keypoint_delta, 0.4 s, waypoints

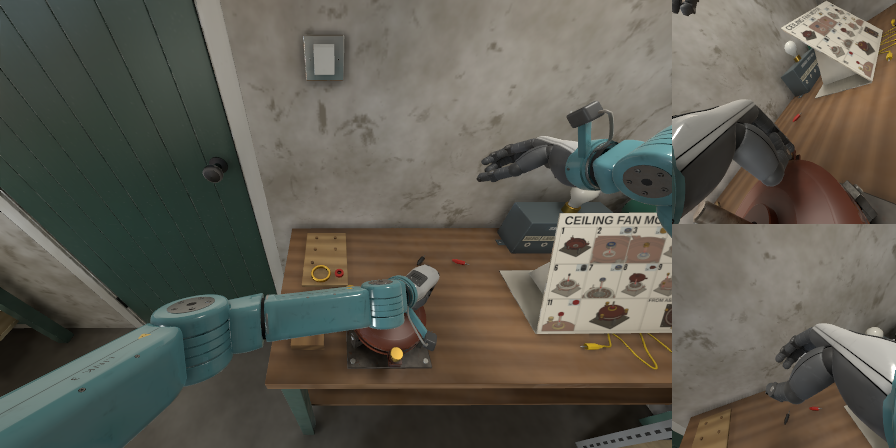R 283 251 416, -63 64 44, 57 0 82, 34, tips 15 22 124, 24 72 126, 7 71 125. L 208 531 325, 29 94 19, -60 33 -73, 0, tips 21 -44 80, 17 -49 125, 6 -44 74. Base. Head 0 43. Camera 631, 0 68 73, 100 0 0

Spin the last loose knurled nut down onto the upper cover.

R500500500t500500500i500500500m500499500 L483501527498500500498501500t501499500i501503498m500500500 B500500501 E500500
